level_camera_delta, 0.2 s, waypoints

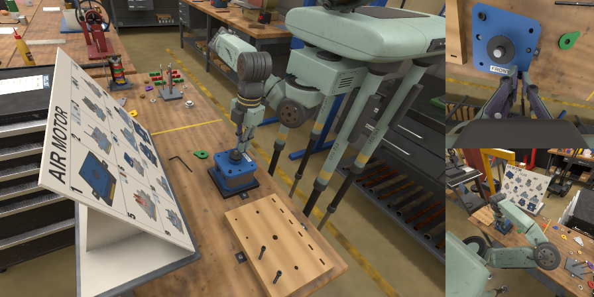R 90 444 556, 0 100 0, -65 0 76, 8. Base. Camera 524, 4 64 77, 100 -7 0

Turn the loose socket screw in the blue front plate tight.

R501500497500563500497 B500500500
